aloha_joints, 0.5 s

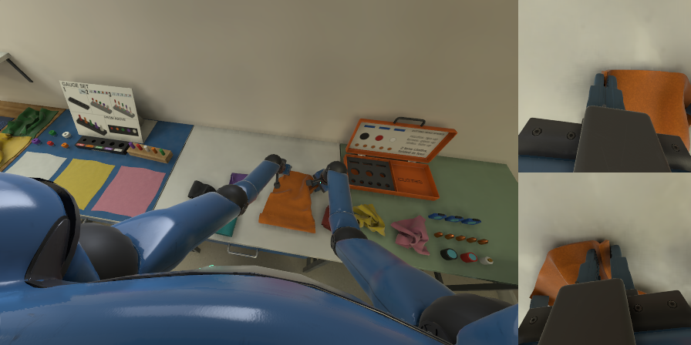R joints 1 23 58 8 -72 50, 597 -193 816, 16 12 -98, -78 -59 -20, 19. L joints -20 36 32 10 -39 3, 660 -27 820, 41 -27 -87, -23 -95 19, 4. Torso joints 776. Base. Head 10 58. Camera 96 12 1688, 52 9 -85, 17 -98 0
[-0.356, 0.627, 0.554, 0.178, -0.684, 0.056, 0.04, 0.011, 0.403, 1.007, 0.134, -1.258, 0.877, 0.20, 0.776, 0.000, 0.000, 0.000, 0.174, 1.013]

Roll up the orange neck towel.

[-0.356, 0.637, 0.528, 0.186, -0.671, 0.048, 0.00, 0.010, 0.408, 0.989, 0.139, -1.239, 0.867, 0.05, 0.776, 0.000, 0.000, 0.000, 0.176, 1.013]
